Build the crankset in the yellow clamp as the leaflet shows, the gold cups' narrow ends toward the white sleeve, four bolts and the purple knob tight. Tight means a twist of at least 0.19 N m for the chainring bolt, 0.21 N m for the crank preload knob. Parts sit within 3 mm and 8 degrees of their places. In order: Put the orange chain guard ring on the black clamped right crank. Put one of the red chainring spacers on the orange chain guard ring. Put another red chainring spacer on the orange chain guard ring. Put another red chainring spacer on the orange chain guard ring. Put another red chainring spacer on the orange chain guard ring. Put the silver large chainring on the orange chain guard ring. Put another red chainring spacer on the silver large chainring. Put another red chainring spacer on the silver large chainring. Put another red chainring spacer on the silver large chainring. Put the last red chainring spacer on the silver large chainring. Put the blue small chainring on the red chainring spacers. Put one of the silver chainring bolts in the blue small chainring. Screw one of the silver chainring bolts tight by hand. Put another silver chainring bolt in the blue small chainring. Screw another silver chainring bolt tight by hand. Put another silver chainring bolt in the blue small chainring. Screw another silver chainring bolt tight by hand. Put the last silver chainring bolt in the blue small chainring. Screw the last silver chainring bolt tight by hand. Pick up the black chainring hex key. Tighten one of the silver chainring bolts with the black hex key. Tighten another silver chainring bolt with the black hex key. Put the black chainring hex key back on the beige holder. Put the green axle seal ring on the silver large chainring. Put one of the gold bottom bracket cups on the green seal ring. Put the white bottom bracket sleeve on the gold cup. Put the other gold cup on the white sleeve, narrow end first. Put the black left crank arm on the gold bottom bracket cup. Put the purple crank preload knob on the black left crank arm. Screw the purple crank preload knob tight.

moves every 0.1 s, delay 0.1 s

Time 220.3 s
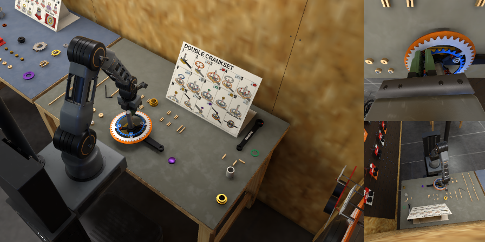C551 R445809508500600500584500446008e426686468

R501500499
hold
hold
R500500500500500500510
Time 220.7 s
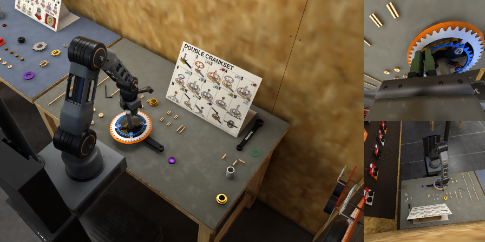C551 R445809507500600500567500425008e426686467

R500500500500497500506
R498500501500485500500
R497500503500470500500
R495500503500455500500
R494500503500446500500
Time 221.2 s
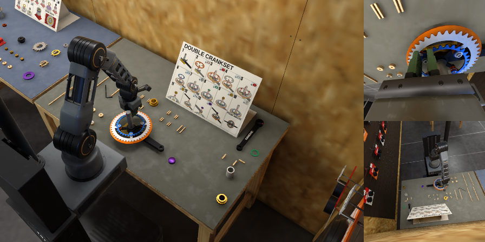C551 R445809507500600500581500441014e426686468

R493500501500442500500
R492500500500440500500
R492500498500439500500
R493500497500440500500
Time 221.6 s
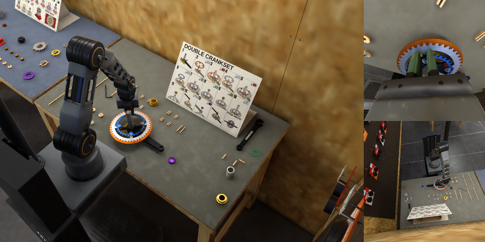C551 R441810508500600500595500530014e424686468

R495500496500443500500
R496500495500450500500
R498500497500469500500
hold
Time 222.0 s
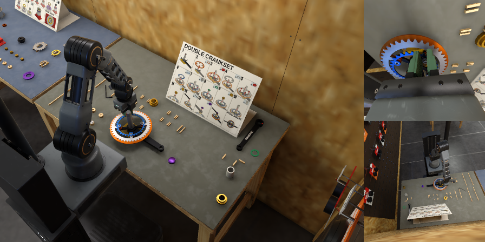C551 R439810506500600500548500588014e423685467

hold
R500500500
R500500500500500500486
hold
R500500500500503500500
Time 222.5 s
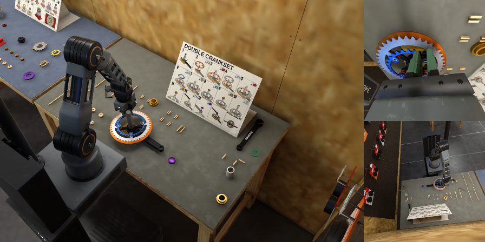C551 R439810506500600500544500590014e423685467

R501500501500516500500
R503500503500531500500
R504499504500545500500
R506499504500554500500
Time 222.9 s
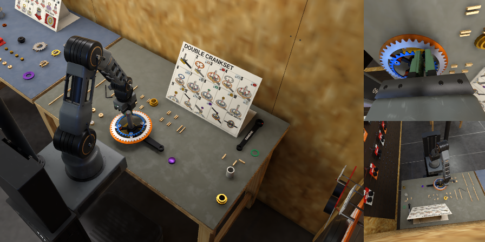C551 R440810507500600500563500578008e424686467

R507499503500558500500
R508499501500559500500
R508499499500560500500
R507500498500560500500
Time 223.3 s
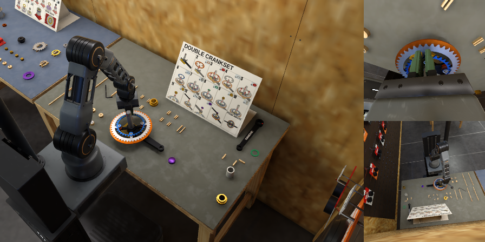C551 R442810508500600500600500507008e425686468

R506500496500557500500
R505499496500550500500
R503499497500531500500
hold
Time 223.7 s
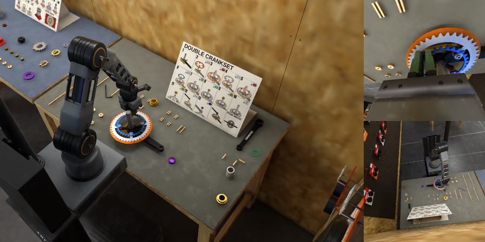C551 R445810507500600500569500428008e426686467

hold
R500499500500500500500
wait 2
R499499500500500500510
R499499500500497500506
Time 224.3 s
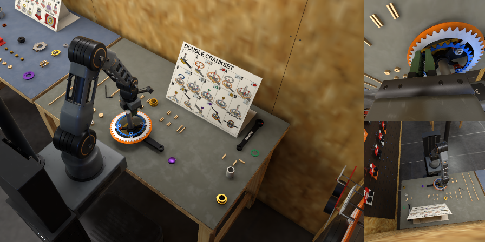C551 R445810507500600500566500425008e426686467

R498499501500485500500
R496499502500470500500
R495500503500455500500
R494500503499446500500
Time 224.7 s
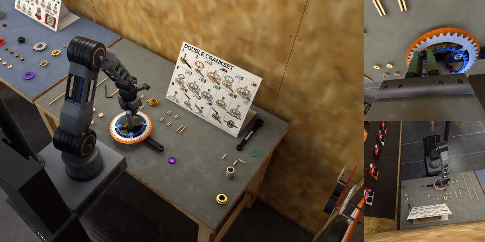C551 R444809508500600501585500448014e426686467

R493500501499441500500
R492500499500440500500
R493500498500440500500
R493500497500440500500
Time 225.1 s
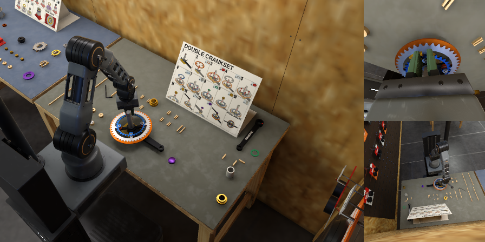C551 R441809508500600500592500540014e424686468

R494500496500443500500
R496500495500450500500
R498500497500470500500
R499500499500489500500
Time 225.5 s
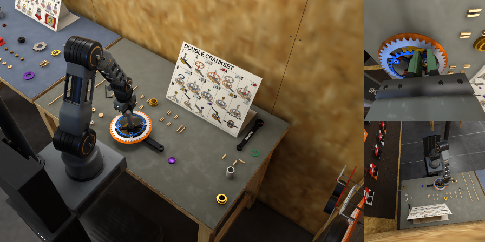C551 R439810506500600500546500589014e423685467

R500500500500498500500
hold
hold
R500500500500501500486
R500500500500503500500
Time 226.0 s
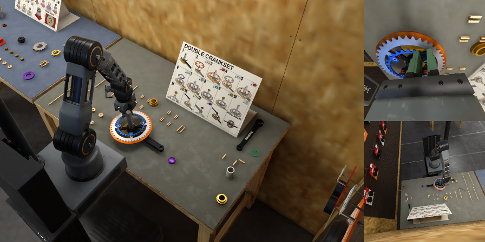C551 R439810506500600500544500590014e423685467

R501500502500515500500
R503500503500530500500
R504500504500545500500
R506500504500554500500
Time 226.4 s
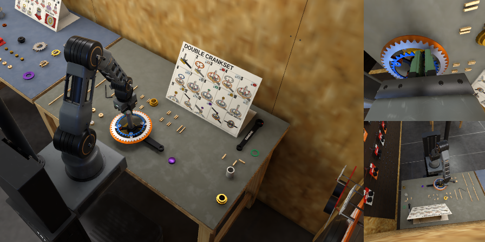C551 R440810507500600500569500573008e424686467

R507500503500559500500
R507500501500560500500
R508500499500560500500
R507500498500560500500
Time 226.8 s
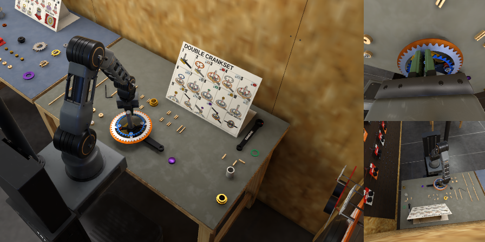C551 R443810508500600500599500485007e425686468

R506500497500557500500
R505500496500550500500
R503500497500531500500
hold
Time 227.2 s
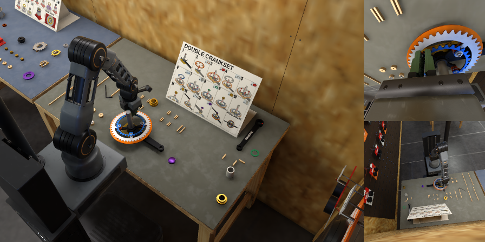C551 R445810507500600500569500428007e426686468

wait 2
R500500500500500500510
R499500500500497500506
R498500501500485500500
R497500502500470500500
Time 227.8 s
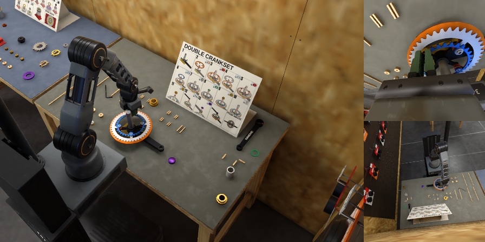C551 R445810507500600500569500428008e426686467

R495500503500455500500
R494500503500446500500
R492500502500441500500
R492500500500440500500
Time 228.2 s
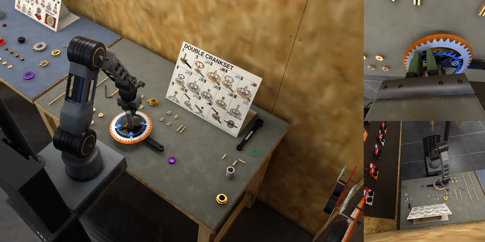C551 R444810508500600500597500476013e426686468

R493499498500440499500
R494499497500440499500
R494500496500443500500
R496501495500450500500
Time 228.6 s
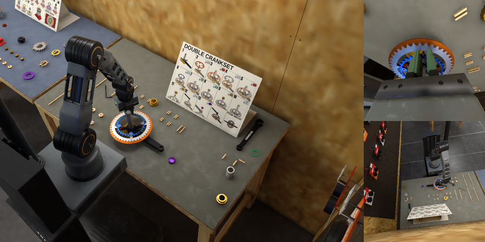C551 R440809507500600500574500567013e424686467

R498500497500469500500
hold
hold
R500500500
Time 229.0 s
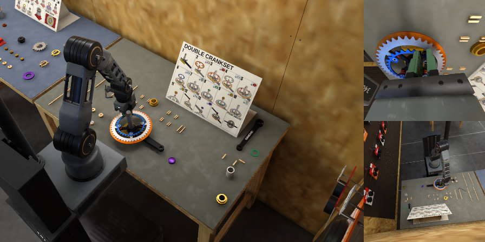C551 R439810506500600500544500590013e423685467

R500500499500500500486
hold
R501500500500503500500
R501500502500516500500
R502500504500531500500
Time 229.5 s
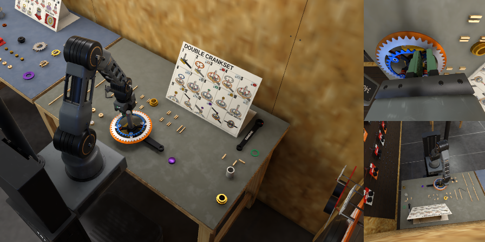C551 R439810506500600500548500588010e423685467

R504500504500544500500
R505500504500554500500
R507500503500559500500
R507500501500560500500
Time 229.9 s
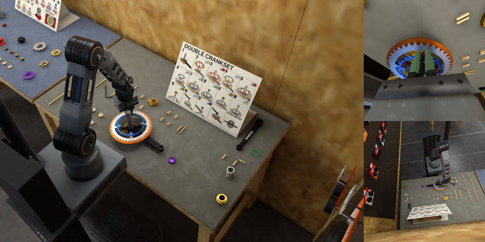C551 R441810508500600500588500548008e424686468

R508500500501560500500
R507500498500560500500
R506500497500557500500
R505500496500549500500
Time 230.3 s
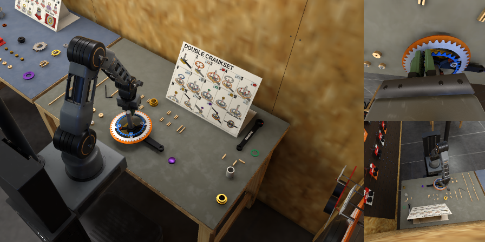C551 R444810508500600500593500464007e426686468

R503500497500530500500
R501500499500512500500
hold
hold
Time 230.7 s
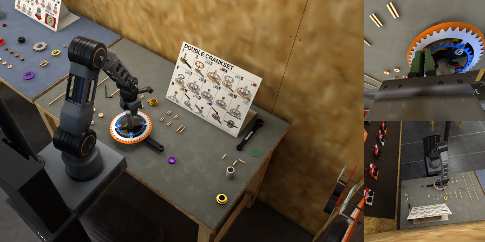C551 R445810507500600500566500425007e426686467

R500500500500499500510
R499500500500497500506
R498500501500485500500
R497500502500470500500
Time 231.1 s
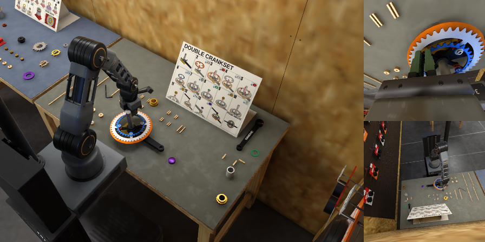C551 R445810507500600500569500428007e426686468

R495500503500455500500
R493500503500446500500
R492500502500441500500
R493500500500440500500
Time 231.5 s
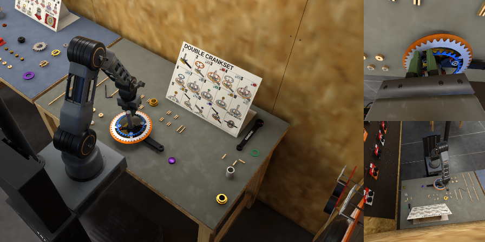C551 R443810508500600500599500487013e425686468

R493500498500440500500
R493500497500440500500
R494500496500443500500
R496500495500450500500
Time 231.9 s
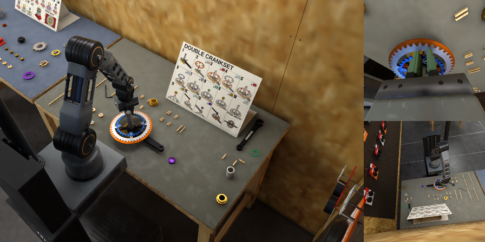C551 R440810508500600500581500559013e424686468

R498500496500469500500
hold
hold
hold
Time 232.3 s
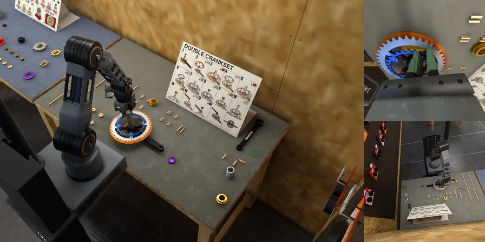C551 R439810506500600500544500590013e423685467

R500499500500501500486
R501500501500503500500
R501500502500515500500
R503500503500530500500
R504500504500544500500
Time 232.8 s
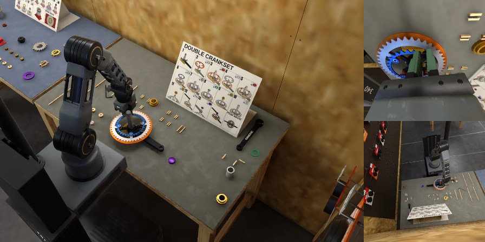C551 R439810506500600500552500585010e424686467

R506500504500554500500
R507500503500559500500
R508500501500560500500
R508500500500560500500
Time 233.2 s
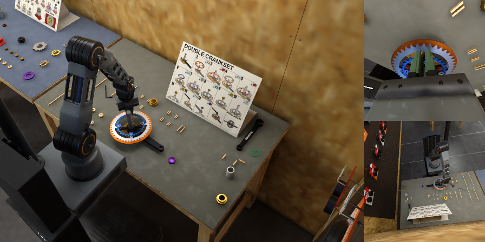C551 R442810508500600500598500518008e425686468

R507500498500560500500
R506500497500557500500
R505500496500550500500
R503500497500531500500
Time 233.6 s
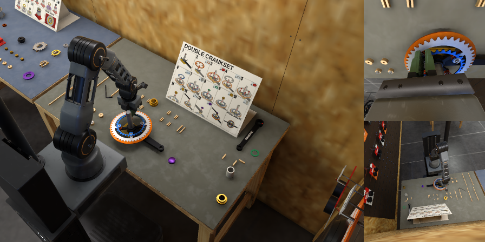C551 R445810508500600500584500446008e426686468

hold
hold
hold
R500500500500500500510
R499500500500497500506
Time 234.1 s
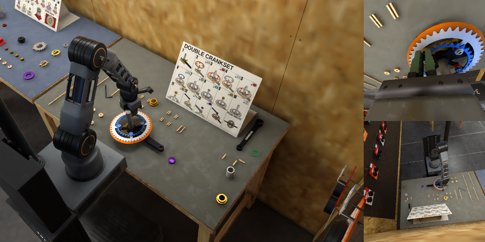C551 R445810507500600500566500425008e426686468

R498500501500484500500
R497500502500470500500
R495500503500456500500
R494500503500446500500
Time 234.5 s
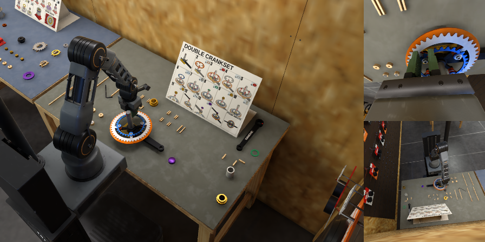C551 R444810508500600500590500456014e426686468

R492500502500441500500
R492499500500440500500
R493499498500440500500
R494500497500440500500
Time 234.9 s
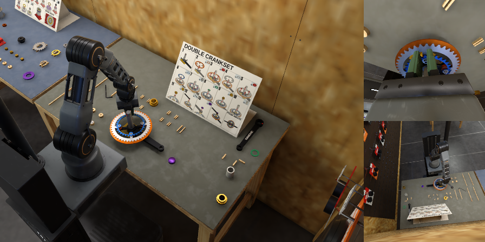C551 R441810508500600500592500540014e424686468

R494501496500443500500
R495500495500450500500
R498500496500469500500
R500500499
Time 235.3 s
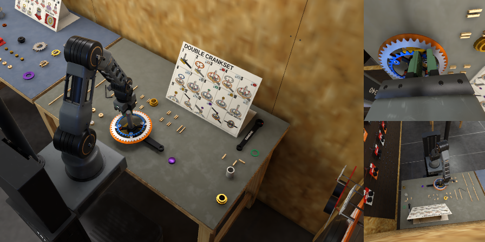C551 R439810506499600500546500589014e423685467

hold
hold
R500500500500500500486
R500500500500503500500
R501500502500515500500
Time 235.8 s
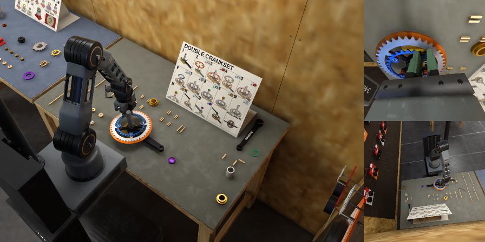C551 R439810506499600500545500590014e424685467

R502499503500530500500
R504499504500545500500
R506499504500554500500
R507499503500559500500
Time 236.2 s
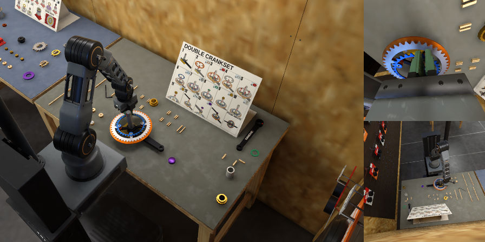C551 R440810508500600500582500557008e424686468

R508499501500560500500
R508499499500560500500
R507500498500559500500
R506500497500557500500
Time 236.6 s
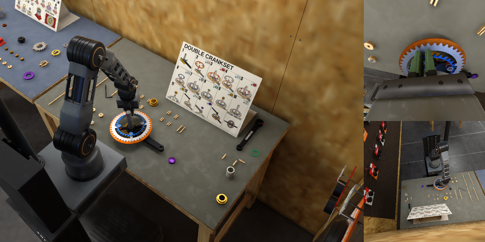C551 R444810508500600500597500474008e426687468

R505499496500550500500
R503499497500531500500
hold
hold
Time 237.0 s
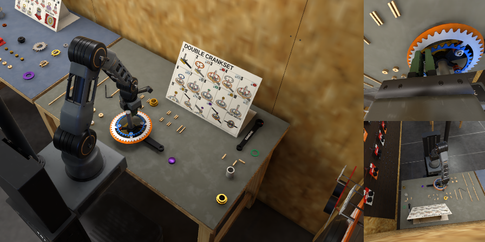C551 R445810507500600500567500425008e426686468

hold
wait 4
R500498499500500501514
hold
hold
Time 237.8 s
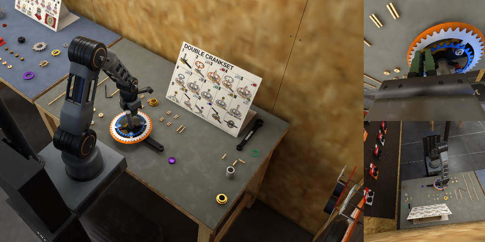C551 R445810507500600500567500425008e427686467

hold
hold
hold
hold
